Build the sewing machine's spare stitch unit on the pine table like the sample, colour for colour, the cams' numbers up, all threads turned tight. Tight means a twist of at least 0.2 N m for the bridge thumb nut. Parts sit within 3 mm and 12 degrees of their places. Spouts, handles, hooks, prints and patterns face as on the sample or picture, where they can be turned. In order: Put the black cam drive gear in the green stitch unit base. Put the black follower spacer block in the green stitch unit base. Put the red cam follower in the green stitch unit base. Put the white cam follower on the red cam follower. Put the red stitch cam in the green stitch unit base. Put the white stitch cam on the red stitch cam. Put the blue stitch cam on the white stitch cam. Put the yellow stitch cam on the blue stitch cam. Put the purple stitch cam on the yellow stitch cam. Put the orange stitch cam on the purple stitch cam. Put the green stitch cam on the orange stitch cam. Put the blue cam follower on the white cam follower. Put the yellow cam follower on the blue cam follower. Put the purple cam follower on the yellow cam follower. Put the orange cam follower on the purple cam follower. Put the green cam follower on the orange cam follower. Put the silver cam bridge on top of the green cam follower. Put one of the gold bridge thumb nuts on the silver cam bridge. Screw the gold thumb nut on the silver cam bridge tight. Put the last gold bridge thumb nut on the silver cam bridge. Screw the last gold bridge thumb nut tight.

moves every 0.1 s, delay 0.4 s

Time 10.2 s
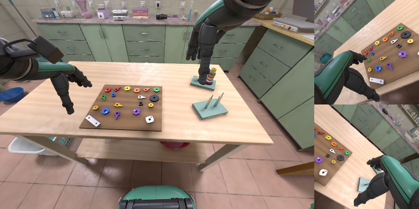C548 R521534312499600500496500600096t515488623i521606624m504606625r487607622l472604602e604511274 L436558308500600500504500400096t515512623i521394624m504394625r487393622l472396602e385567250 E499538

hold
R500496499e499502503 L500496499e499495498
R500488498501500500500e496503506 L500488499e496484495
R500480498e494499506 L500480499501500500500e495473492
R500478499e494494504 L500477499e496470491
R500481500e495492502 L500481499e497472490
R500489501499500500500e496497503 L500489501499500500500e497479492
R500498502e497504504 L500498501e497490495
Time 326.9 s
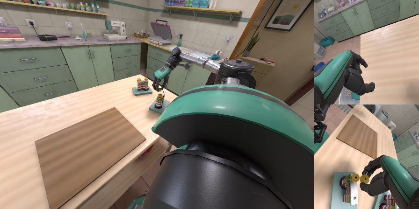C539 R511586394498600499419498441019t515528624i523562625m506562625r490543556l478541551e565533337 L354574219512597523588500453031t515485624i515421625m506456574r490460566l479461560e420541128 E439536

hold
Rt500517495i499492498
R500502500
R500504499
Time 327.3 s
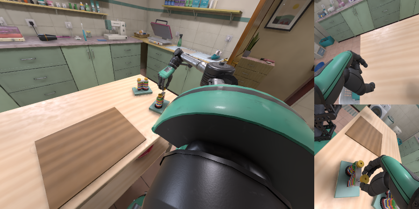C539 R517589401499600499425499434019t515528624i523562625m506562625r490543556l478541551e557537341 L354574218512597523588500453031t515485624i515421625m506456574r490460566l479461560e420541128 E439536

R501506499
R501506499
R500505499
R500505500
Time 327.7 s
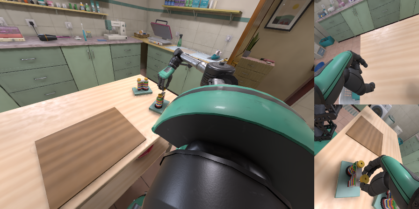C539 R517589401500600499425499434019t515528624i523562625m506562625r490543556l478541551e557537341 L354574219512597523588500453031t515485624i515421625m506456574r490460566l479461560e420541128 E439536

R500505500
R499504500
hold
R500501500
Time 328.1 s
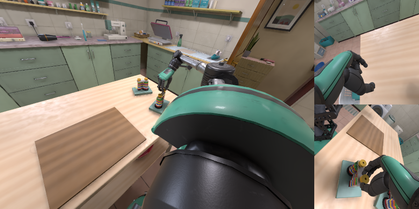C539 R518592400500600499425499434019t514528624i523561625m506562625r490543556l478541551e557537341 L354574219512597523588500453031t515485624i515421625m506456574r490460566l479461560e420541128 E439536

hold
hold
R500500501500514500500t501520494i499492497m500490496
R501500502500536500500i499491497
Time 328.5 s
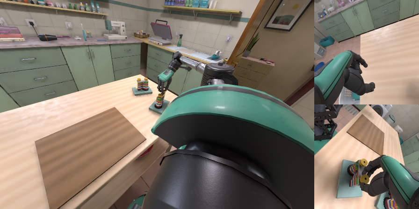C539 R517593400500600499425499434019t514528624i523561625m506562625r490543556l478541551e557537342 L354574219512597523588500453031t515485624i515421625m506456574r490460566l479461560e420541128 E439536

R501500501501551500500e545476472
R502500501501555500500
R501500500500555501500
R501501500500555500500
R501501500500551500500
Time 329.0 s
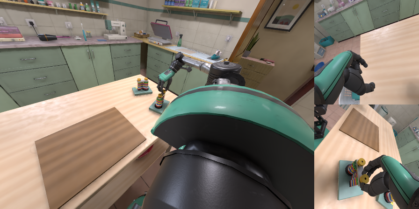C539 R518593400500600499412500453019t514528624i524561625m507562625r490543556l478541551e563534338 L354574219512597523588500453031t515485624i515421625m506456574r490460566l479461560e420541128 E439536

R502500500501546500500t503520494m499488495e496454484
R502500500501541500500
R502500500501536500500
R502500500500530500500e459452502
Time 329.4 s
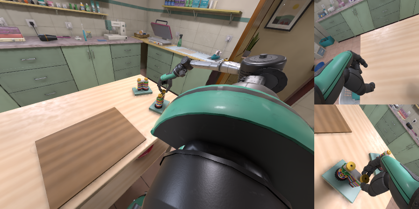C539 R517593401501600499405501531019t513528624i524561625m507562625r490543556l478541551e578522325 L354574219512597523588500453031t515485624i515421625m506456574r490460566l479461560e420541128 E439536

R502500499500526500500e451458504
R502500499500523500500t502516495i498492497m499490496
R501500499500515500500t501506499i499497499m500496499
R501500499500505500500t499499500i500500499m500501500
